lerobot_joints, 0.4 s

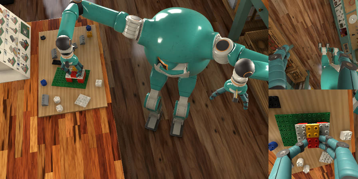R joints -36 87 73 116 101 -96 -83, 319 -498 882, 0 2 -100, -18 98 2, 25, tips 0 -21 144, 12 21 146, -12 21 146. L joints 105 95 -33 121 -58 115 -27, 370 297 1032, 1 0 -100, 0 -100 0, 126, tips 0 75 145, 12 -74 147, -12 -74 147. Torso joints 348. Base. Camera 1152 112 2158, -53 -17 -83, -29 96 -1
{"right_j1.pos": -36.0, "right_j2.pos": 86.7, "right_j3.pos": 72.9, "right_j4.pos": 116.0, "right_j5.pos": 101.2, "right_j6.pos": -95.6, "right_j7.pos": -83.4, "right_grip.pos": 20, "right_thumb_x.pos": 0.0, "right_thumb_y.pos": -21.3, "right_thumb_z.pos": 144.1, "right_index_x.pos": 11.5, "right_index_y.pos": 21.0, "right_index_z.pos": 145.6, "right_middle_x.pos": -11.5, "right_middle_y.pos": 20.8, "right_middle_z.pos": 145.7, "left_j1.pos": 105.0, "left_j2.pos": 94.6, "left_j3.pos": -32.7, "left_j4.pos": 120.7, "left_j5.pos": -58.2, "left_j6.pos": 115.2, "left_j7.pos": -27.0, "left_grip.pos": 100, "left_thumb_x.pos": 0.0, "left_thumb_y.pos": 75.1, "left_thumb_z.pos": 145.4, "left_index_x.pos": 11.5, "left_index_y.pos": -74.0, "left_index_z.pos": 146.6, "left_middle_x.pos": -11.5, "left_middle_y.pos": -74.0, "left_middle_z.pos": 146.6, "t1.pos": 347.8, "forward.pos": 0.0, "left.pos": 0.0, "turn_left.pos": 0.0}

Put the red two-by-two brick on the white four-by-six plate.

{"right_j1.pos": -35.8, "right_j2.pos": 86.5, "right_j3.pos": 72.6, "right_j4.pos": 115.6, "right_j5.pos": 101.7, "right_j6.pos": -95.5, "right_j7.pos": -83.8, "right_grip.pos": 20, "right_thumb_x.pos": 0.0, "right_thumb_y.pos": -22.6, "right_thumb_z.pos": 144.3, "right_index_x.pos": 11.5, "right_index_y.pos": 22.1, "right_index_z.pos": 145.8, "right_middle_x.pos": -11.5, "right_middle_y.pos": 22.0, "right_middle_z.pos": 145.9, "left_j1.pos": 105.1, "left_j2.pos": 94.4, "left_j3.pos": -32.7, "left_j4.pos": 120.7, "left_j5.pos": -58.2, "left_j6.pos": 115.3, "left_j7.pos": -26.9, "left_grip.pos": 100, "left_thumb_x.pos": 0.0, "left_thumb_y.pos": 75.1, "left_thumb_z.pos": 145.4, "left_index_x.pos": 11.5, "left_index_y.pos": -74.0, "left_index_z.pos": 146.6, "left_middle_x.pos": -11.5, "left_middle_y.pos": -74.0, "left_middle_z.pos": 146.6, "t1.pos": 347.7, "forward.pos": 0.1, "left.pos": 0.2, "turn_left.pos": 0.0}
